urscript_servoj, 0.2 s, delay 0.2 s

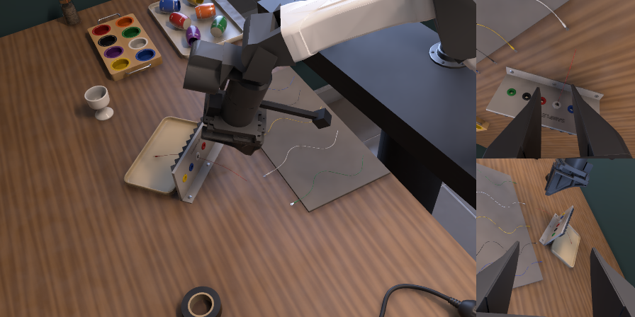R joints -56 -34 156 81 20 26, 217 -233 1013, 71 64 -31, 66 -45 60, 75. L joints 33 41 68 51 77 3, 443 0 896, 15 -37 -92, 56 80 -23, 32. Camera 713 549 1547, -27 -61 -75, -86 50 -10
servoj([-0.9778, -0.5918, 2.7168, 1.4189, 0.3419, 0.4622]) # right
rq_move(0) # right
servoj([0.5820, 0.7184, 1.1802, 0.8982, 1.3473, 0.0512]) # left
rq_move(145) # left

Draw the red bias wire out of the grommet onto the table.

servoj([0.6707, 0.8022, 1.1291, 0.8159, 1.5085, -0.1752]) # left
rq_move(146) # left
